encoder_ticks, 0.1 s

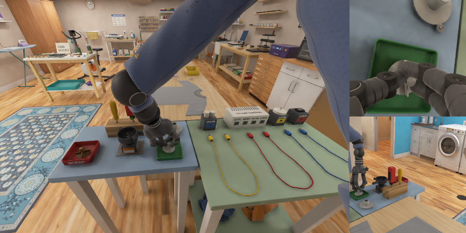R joints 134 4 -120 128 -66 8 -76, 603 5 51, 35 -24 -91, 14 -94 30, 0, tips 0 -12 175, 15 0 173, -15 14 178. Torso joints 525. Base. Camera 145 -6 500, 83 -4 -56, -5 -100 0
3576,2093,680,3506,1294,2142,1182,0,0,-12,175,15,0,173,-15,14,178,525,0,0,2048

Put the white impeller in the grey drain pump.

3612,2107,706,3497,1281,2188,1143,0,0,6,166,15,-6,170,-15,-8,168,525,0,0,2048
